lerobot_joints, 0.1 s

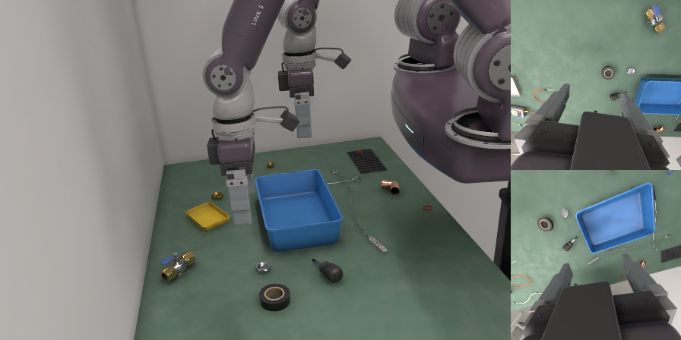R joints -14 11 21 126 0 21 16, 329 -120 1099, 0 0 -100, -2 -100 0, 94. L joints -5 27 21 101 0 31 5, 442 156 1071, 0 0 -100, 0 -100 0, 94. Torso joints 866. Base. Camera 349 881 1476, 8 -90 -43, -99 -5 -10
{"right_j1.pos": -14.4, "right_j2.pos": 10.8, "right_j3.pos": 21.3, "right_j4.pos": 126.2, "right_j5.pos": -0.2, "right_j6.pos": 21.4, "right_j7.pos": 15.6, "right_grip.pos": 100, "left_j1.pos": -5.0, "left_j2.pos": 27.2, "left_j3.pos": 21.3, "left_j4.pos": 100.8, "left_j5.pos": 0.0, "left_j6.pos": 30.7, "left_j7.pos": 5.0, "left_grip.pos": 100, "t1.pos": 866.2, "forward.pos": 0.0, "left.pos": 0.0, "turn_left.pos": 0.0}

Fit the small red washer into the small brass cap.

{"right_j1.pos": -10.3, "right_j2.pos": 10.4, "right_j3.pos": 22.9, "right_j4.pos": 128.0, "right_j5.pos": -0.7, "right_j6.pos": 18.0, "right_j7.pos": 17.4, "right_grip.pos": 100, "left_j1.pos": -5.0, "left_j2.pos": 27.2, "left_j3.pos": 21.2, "left_j4.pos": 100.8, "left_j5.pos": 0.0, "left_j6.pos": 30.8, "left_j7.pos": 5.0, "left_grip.pos": 100, "t1.pos": 866.2, "forward.pos": 0.1, "left.pos": 0.1, "turn_left.pos": 0.0}
